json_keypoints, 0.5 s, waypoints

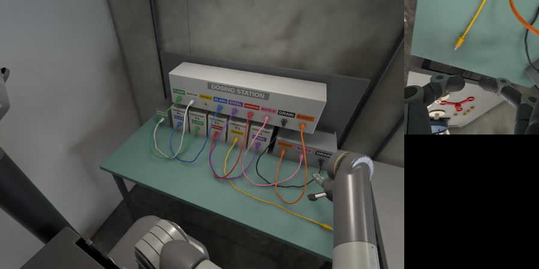R 507 -418 968, 32 -21 -92, 83 54 16, 20, tips 0 -23 158, 30 124 157, 0 21 160, -30 124 157. Base. Camera -73 -213 1648, 65 40 -65, 50 -86 -2
{"arm": {"points": [468.6, -392.5, 1079.2, 490.3, -428.5, 965.0, 523.6, -406.8, 971.6], "thumb": [0.0, -22.7, 157.9], "index": [30.3, 124.5, 157.2], "middle": [0.0, 20.8, 159.8], "ring": [-30.3, 124.3, 157.0]}, "base": [0.0, 0.0, 0.000]}

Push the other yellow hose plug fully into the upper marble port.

{"arm": {"points": [474.8, -369.3, 987.1, 484.2, -415.2, 874.9, 518.8, -395.2, 876.7], "thumb": [0.0, -22.9, 158.1], "index": [30.3, 124.8, 157.0], "middle": [0.0, 21.6, 159.8], "ring": [-30.3, 124.2, 157.2]}, "base": [0.1, 0.0, 0.000]}
